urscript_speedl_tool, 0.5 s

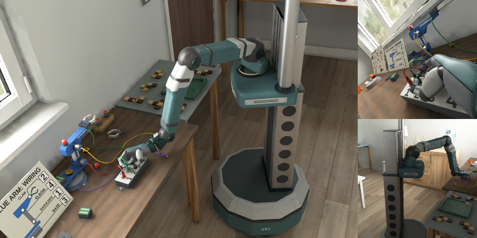R -326 1123 1147, -31 29 -90, -95 -1 32, 1, tips 18 36 106, 19 58 108, 7 45 62. Base. Camera 1896, -6 61 79, 100 9 0

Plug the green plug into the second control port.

speedl(in_tool([-0.014, -0.001, 0.004, 0.00, 0.00, 0.00]), a=5)
rq_move(255)
set_thumb([0.002, 0.009, -0.005])
set_index([0.002, -0.009, -0.006])
set_middle([0.000, 0.000, 0.000])
set_base([0.000, 0.000, 0.000])
